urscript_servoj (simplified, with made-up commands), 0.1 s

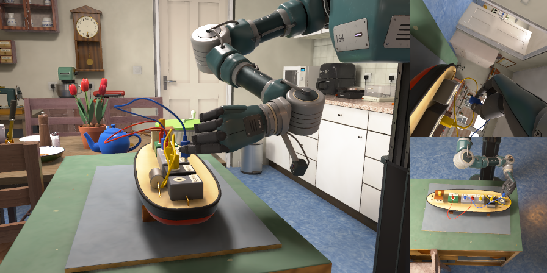R joints 72 -2 -122 108 -11 -104 36, 458 134 1002, 86 -44 -26, 46 89 3, 2, tips 16 34 125, 17 59 126, 6 45 63, -10 43 56, -22 42 51. Torso joints 805. Camera 496 734 1136, -11 -98 -19, -99 11 0
servoj([1.2572, -0.0384, -2.1234, 1.8850, -0.1874, -1.8234, 0.6351])
rq_move(248)
set_thumb([0.016, 0.034, 0.125])
set_index([0.017, 0.059, 0.126])
set_middle([0.006, 0.045, 0.063])
set_ring([-0.010, 0.043, 0.056])
set_little([-0.022, 0.042, 0.051])
set_torso([0.805])

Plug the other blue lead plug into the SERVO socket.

servoj([1.1948, -0.0155, -2.1080, 1.8205, -0.2534, -1.7633, 0.6100])
rq_move(255)
set_thumb([0.018, 0.048, 0.121])
set_index([0.018, 0.045, 0.121])
set_ring([-0.010, 0.044, 0.055])
set_little([-0.021, 0.041, 0.051])
set_torso([0.806])
